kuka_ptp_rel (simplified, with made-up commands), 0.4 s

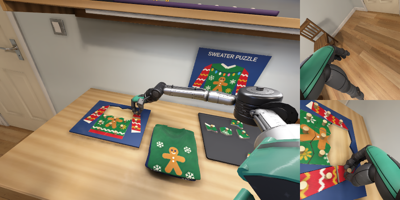R joints 87 64 -94 87 78 -36 11, 612 -323 42, 6 1 -100, 95 30 6, 5, tips 15 37 124, 24 55 126, 6 58 126, -10 40 63, -21 39 56. L joints -16 36 65 132 54 -99 8, 300 520 166, 1 -1 -100, -91 -41 0, 96, tips 15 12 123, 21 -106 124, 4 -106 125, -13 -107 122, -28 -104 102. Torso joints 225. Base. Head -34 27. Camera 141 -51 495, 66 -50 -56, -55 -83 8

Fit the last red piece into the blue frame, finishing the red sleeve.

R: PTP_REL {A1 -0.60, A2 0.14, A3 -0.12, A4 0.00, A5 -0.26, A6 0.69, A7 0.03}
R: GRIP(0.0)
